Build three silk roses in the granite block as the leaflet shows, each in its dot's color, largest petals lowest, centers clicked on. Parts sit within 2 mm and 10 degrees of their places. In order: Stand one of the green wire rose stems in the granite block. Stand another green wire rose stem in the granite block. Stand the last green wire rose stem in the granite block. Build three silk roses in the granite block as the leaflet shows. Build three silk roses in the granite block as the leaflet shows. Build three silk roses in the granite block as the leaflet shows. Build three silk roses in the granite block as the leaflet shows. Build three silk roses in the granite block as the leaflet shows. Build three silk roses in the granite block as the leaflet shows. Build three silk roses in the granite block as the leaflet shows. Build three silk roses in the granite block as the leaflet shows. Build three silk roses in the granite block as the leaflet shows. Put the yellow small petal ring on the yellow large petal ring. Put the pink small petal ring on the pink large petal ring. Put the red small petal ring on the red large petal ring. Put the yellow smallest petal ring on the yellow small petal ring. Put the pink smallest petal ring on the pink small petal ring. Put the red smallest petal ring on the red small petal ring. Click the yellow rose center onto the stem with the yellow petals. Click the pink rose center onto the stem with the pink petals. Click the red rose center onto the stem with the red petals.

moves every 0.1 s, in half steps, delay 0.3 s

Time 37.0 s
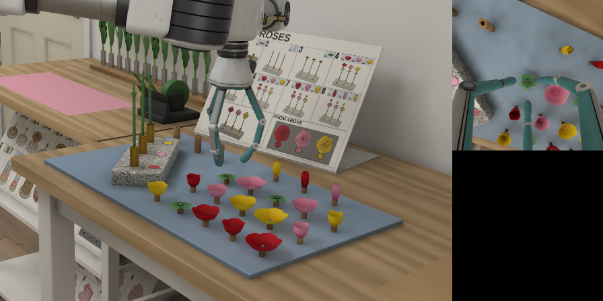C517 R505612598500600500553500415050t500469699i527515699m472516699e489529511

R496528499
hold
hold
R498498501t500503500i498499500m502499500
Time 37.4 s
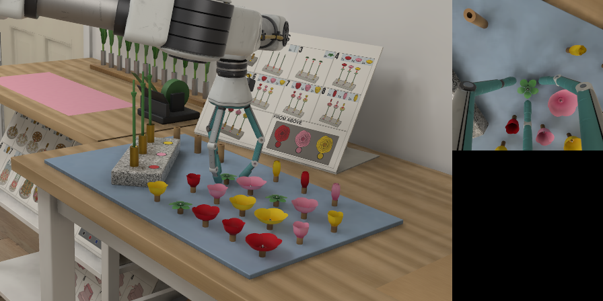C517 R505621598500600500553500415050t500469699i527515699m472516699e488534512

Rt500505500i496498500m504498500
Ri496498500
Rt500505500i496498500m503498500
Ri497498500m503498500
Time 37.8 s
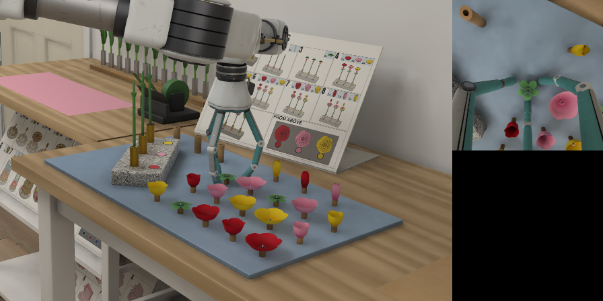C517 R505622598500600500553500415047t500471699i526515699m473516699e488534512

Rm503498500
Ri498499500m501499500
Ri499500500m501500500
Rt500501500i499499500m501500500
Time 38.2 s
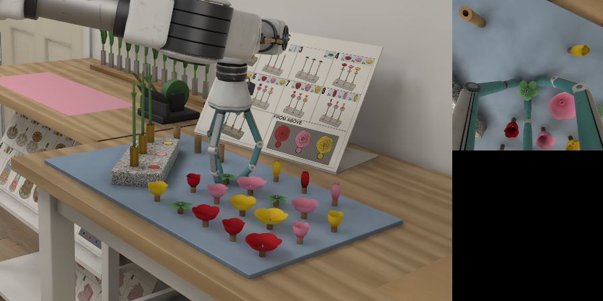C517 R505622598500600500553500415036t500476699i521512699m478513699e488534512

Rt500500501i500500501
Rt500499500
Rt500499500m500499501
hold
Ri500500499
hold
R498492501
R498484501
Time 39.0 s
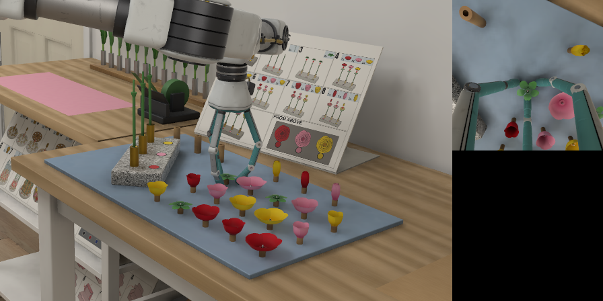C517 R505622598500600500553500415034t500476700i520511700m479512700e488534512

R492468502
R485450507
R474430512
R460410521
R450398528
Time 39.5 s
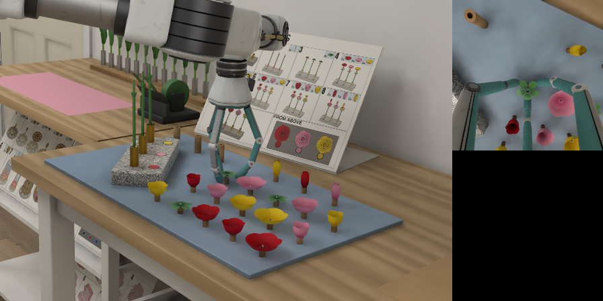C517 R505619598500600500553500415034t500476700i520512699m479512700e488534511

R441392533
R438392536e501452531
R435394539
R431396540
